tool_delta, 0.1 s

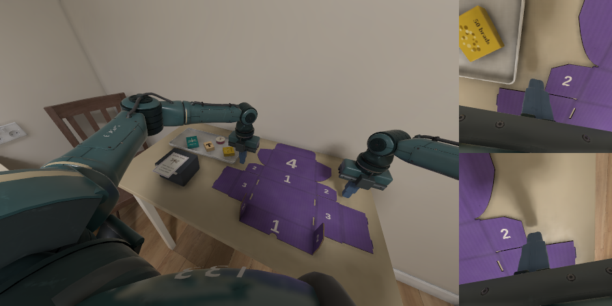R 395 432 311, 0 100 0, 90 0 -44, 0. L 55 433 477, 0 100 0, 90 0 -44, 0. Base. Camera 467, 0 64 77, 100 0 0

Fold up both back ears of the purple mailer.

R500499520500500500501 L501503520500500500501 B500500500
